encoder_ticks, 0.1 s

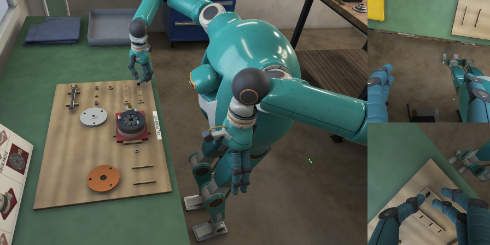R joints 65 85 -59 132 86 -81 -70, 340 -281 57, 1 0 -100, -69 73 -1, 21, tips 0 -16 146, 12 31 147, -12 13 147. L joints 95 128 -61 134 -57 96 -59, 233 399 265, 1 0 -100, 0 -100 0, 126, tips 0 75 145, 12 -74 147, -12 -74 147. Torso joints 471. Base. Camera 498 779 822, -25 -67 -69, -96 28 7
2789,3016,1375,3551,3025,1123,1251,21,0,-16,146,12,31,147,-12,13,147,3126,3509,1355,3567,1395,3144,1382,126,0,75,145,12,-74,147,-12,-74,147,471,0,0,2048

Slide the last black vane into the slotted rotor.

2772,3006,1364,3546,2999,1136,1236,21,0,-15,145,12,31,146,-12,14,147,3127,3509,1355,3568,1396,3144,1382,126,0,75,145,12,-74,147,-12,-74,147,471,0,0,2048
